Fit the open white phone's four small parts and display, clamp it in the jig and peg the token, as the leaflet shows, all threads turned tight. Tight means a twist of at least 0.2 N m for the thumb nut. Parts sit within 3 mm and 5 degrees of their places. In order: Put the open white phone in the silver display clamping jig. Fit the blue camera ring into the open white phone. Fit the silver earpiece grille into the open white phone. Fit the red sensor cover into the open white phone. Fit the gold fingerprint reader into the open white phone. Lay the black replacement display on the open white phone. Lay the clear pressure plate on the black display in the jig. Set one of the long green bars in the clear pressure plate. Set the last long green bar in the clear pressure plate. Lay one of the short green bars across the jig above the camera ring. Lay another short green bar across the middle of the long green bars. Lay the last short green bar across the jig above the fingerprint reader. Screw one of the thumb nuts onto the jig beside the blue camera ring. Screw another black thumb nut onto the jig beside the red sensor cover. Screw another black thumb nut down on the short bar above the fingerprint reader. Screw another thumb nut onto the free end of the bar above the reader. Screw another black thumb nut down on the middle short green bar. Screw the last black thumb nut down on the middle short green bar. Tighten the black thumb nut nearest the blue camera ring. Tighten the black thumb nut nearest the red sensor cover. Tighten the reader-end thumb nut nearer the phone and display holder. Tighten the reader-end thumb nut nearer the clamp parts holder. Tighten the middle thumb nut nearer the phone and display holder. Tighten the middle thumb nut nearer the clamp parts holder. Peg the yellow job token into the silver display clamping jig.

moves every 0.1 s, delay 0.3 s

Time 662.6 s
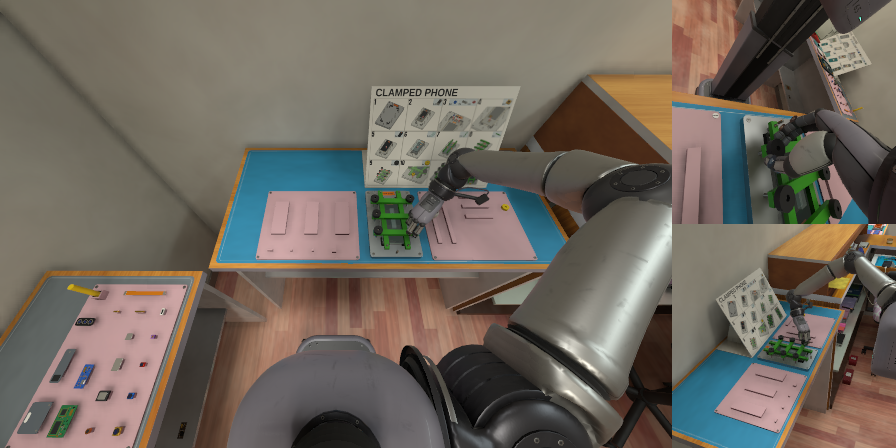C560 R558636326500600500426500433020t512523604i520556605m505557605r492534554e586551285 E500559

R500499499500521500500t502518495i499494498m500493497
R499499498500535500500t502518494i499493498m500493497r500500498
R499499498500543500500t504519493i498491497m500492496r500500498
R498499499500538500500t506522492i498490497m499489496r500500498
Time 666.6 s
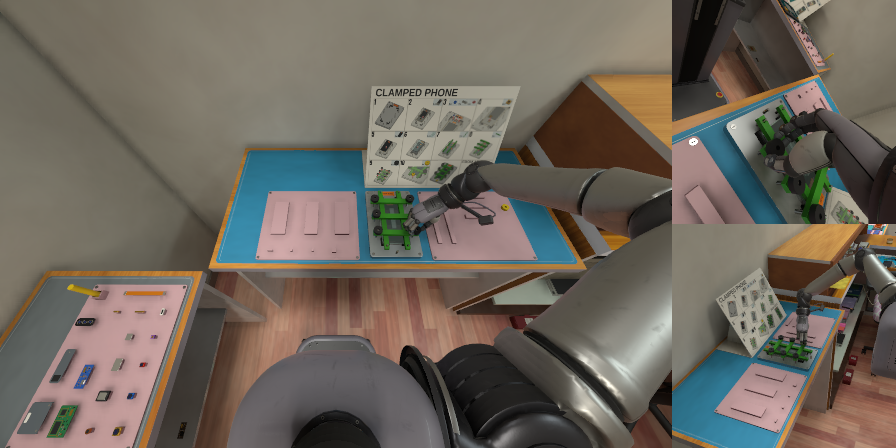C560 R558636326500600500405500470021t513522605i520557605m505555605r492534555e593550277 E500559

R499499498500502500500t503529487i498484494m500486493
R499499498500515500500i498485495m500486494r500500498
R499499498500529500500t503529487m500486494r500500498
R499498498500540500500r500500498
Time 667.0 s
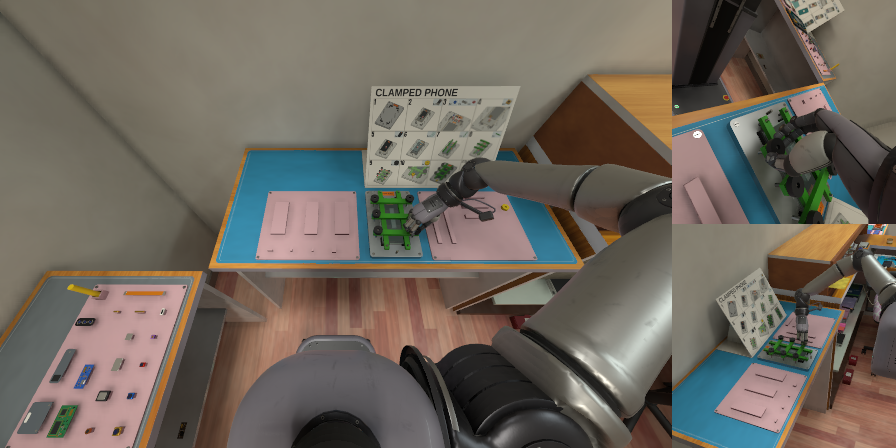C560 R557636326500600500405500469017t513526604i520555605m505555605r492534553e592550278 E500559

R498498499500542500500t505525490i497487496m500487495r500500498
R498499499500532501500t507520493i498490497m500489496r500500498
Rt510522492i498490497m499488495r500500498
R499499500t512525490i498489496m499486494r500501498
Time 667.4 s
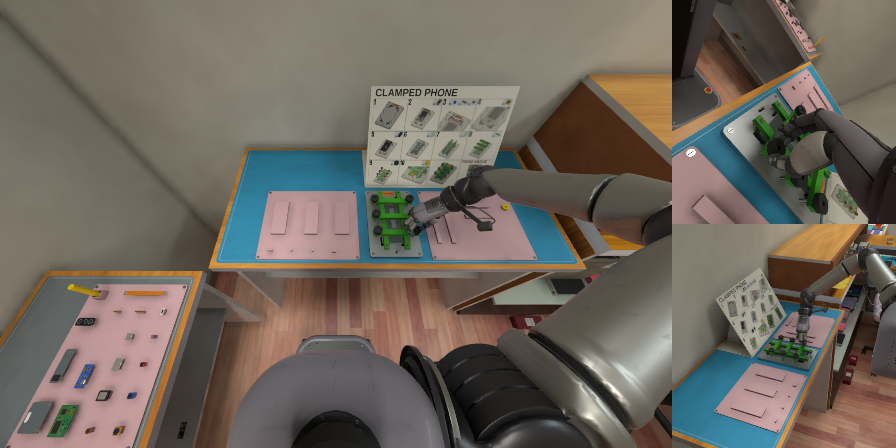C560 R557636326500600500400500510016t507526604i520554605m506555605r492534550e596548271 E500559

Rt513528488i497488496m499485493r500501498
Rt514529487i497487495
Rm498484493r500501499
R499499499500510499500r500501499
